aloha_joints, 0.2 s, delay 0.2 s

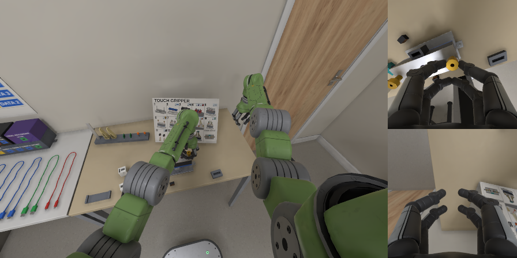R joints 21 58 28 4 145 109 34, 663 -422 200, 1 -1 -100, -1 100 -1, 22, tips 18 -19 146, 18 19 147, -18 19 146, -18 -19 146. L joints -31 27 57 6 39 -116 138, 538 -78 133, -8 3 -100, -37 -93 0, 18, tips 18 16 146, 18 -17 146, -18 -7 142, -18 5 142. Torso joints 817. Base. Camera 113 -19 813, 66 -14 -74, -21 -98 0
[-0.536, 0.471, 0.999, 0.098, 0.688, -2.027, 2.403, 0.14, 0.018, 0.016, 0.146, 0.018, -0.017, 0.146, -0.018, -0.007, 0.142, -0.018, 0.005, 0.142, 0.366, 1.012, 0.491, 0.074, 2.525, 1.905, 0.585, 0.17, 0.018, -0.019, 0.146, 0.018, 0.019, 0.147, -0.018, 0.019, 0.146, -0.018, -0.019, 0.146, 0.817, 0.000, 0.000, 0.000]

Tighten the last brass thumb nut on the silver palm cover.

[-0.544, 0.436, 0.933, 0.265, 0.647, -2.085, 1.537, 0.03, 0.019, 0.009, 0.144, 0.018, -0.005, 0.143, -0.018, -0.008, 0.144, -0.018, 0.008, 0.143, 0.366, 1.015, 0.486, 0.075, 2.526, 1.904, 0.586, 0.17, 0.018, -0.019, 0.147, 0.018, 0.019, 0.147, -0.018, 0.019, 0.146, -0.018, -0.019, 0.146, 0.817, 0.000, 0.000, 0.000]
